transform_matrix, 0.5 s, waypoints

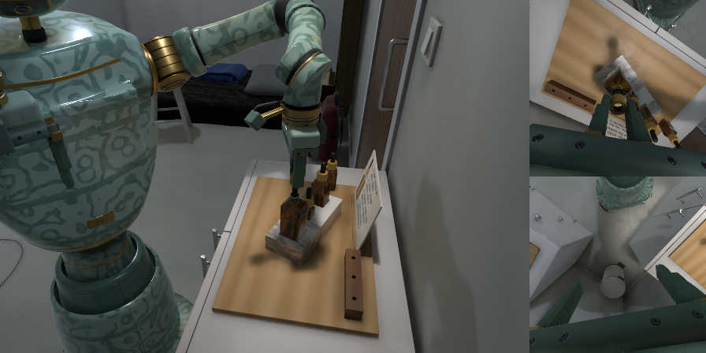R 390 -131 314, 0 0 -100, 0 100 0, 110. L 474 294 196, 0 0 -100, -82 57 0, 23. Base. Camera 881 -142 600, -62 54 -56, 66 76 0
right matrix: -1.000 0.000 -0.001 0.390 0.000 1.000 0.000 -0.131 0.001 0.000 -1.000 0.314; gripper: 0.110
left matrix: -0.568 -0.823 0.001 0.474 -0.823 0.568 0.001 0.294 -0.002 0.000 -1.000 0.196; gripper: 0.023
base: 0.000 0.000 0.000

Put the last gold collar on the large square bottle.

right matrix: -1.000 0.000 -0.001 0.390 0.000 1.000 0.000 -0.132 0.001 0.000 -1.000 0.314
left matrix: -0.569 -0.823 0.002 0.474 -0.823 0.569 0.002 0.294 -0.003 -0.001 -1.000 0.184; gripper: 0.000
